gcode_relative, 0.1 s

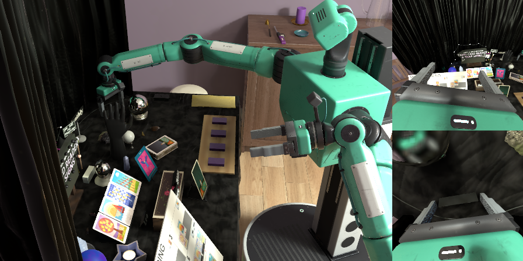R 702 -630 768, -2 2 -100, 80 60 0, 109. L 492 337 1215, 90 -38 -22, -43 -86 -28, 110. Base. Camera 899 1093 1857, -26 -77 -58, -95 32 0

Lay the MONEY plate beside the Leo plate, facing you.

T1 G91 G1 X0.0 Y0.0 Z0.0 A0.0 B0.1 C0.0 S86.2
